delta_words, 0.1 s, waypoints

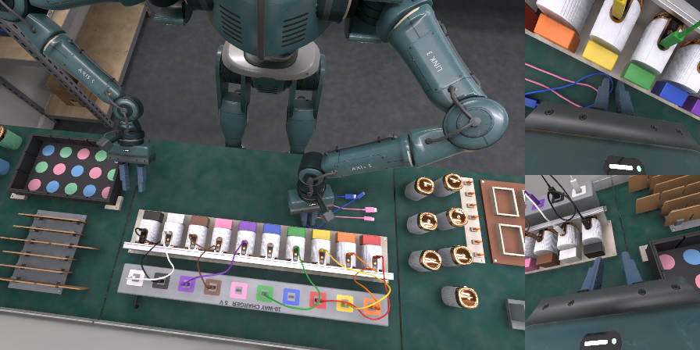R -359 742 238, -8 62 -78, -99 1 11, 34. L 122 794 152, 6 92 -39, -99 0 -14, 13. Base. Camera 825, -1 94 34, 100 1 0

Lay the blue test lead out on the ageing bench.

R right 0 L down 12 near 5 tipaway 0 B500500500
